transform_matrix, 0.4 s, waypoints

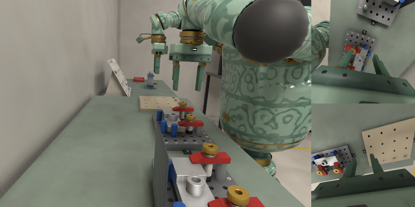R 421 -200 188, 0 0 -100, 0 -100 0, 40. L 364 146 176, 0 0 -100, 100 10 0, 60. Base. Camera 514 703 269, -10 -96 -25, -99 9 6
right matrix: 1.000 -0.003 0.000 0.421 -0.003 -1.000 -0.004 -0.200 0.000 0.004 -1.000 0.188; gripper: 0.040
left matrix: -0.100 0.995 0.003 0.364 0.995 0.100 -0.004 0.146 -0.004 0.003 -1.000 0.176; gripper: 0.060
base: 0.000 0.000 0.000

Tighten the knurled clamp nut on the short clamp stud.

right matrix: 1.000 -0.001 -0.001 0.421 -0.001 -1.000 0.002 -0.200 -0.001 -0.002 -1.000 0.187
left matrix: -0.122 0.993 0.004 0.378 0.993 0.122 0.004 0.165 0.003 0.004 -1.000 0.202
